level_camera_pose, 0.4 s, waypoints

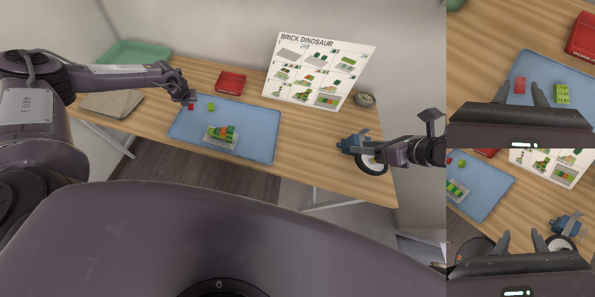R 447 425 230, -20 82 54, 94 0 35, 44. L -180 568 583, -3 83 56, 100 1 5, 44. Camera 634, 0 89 46, 100 0 0
R612606307480582554594500535044 L455642396497583556600501505044

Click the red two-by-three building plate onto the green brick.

L455644396497583556600500505044
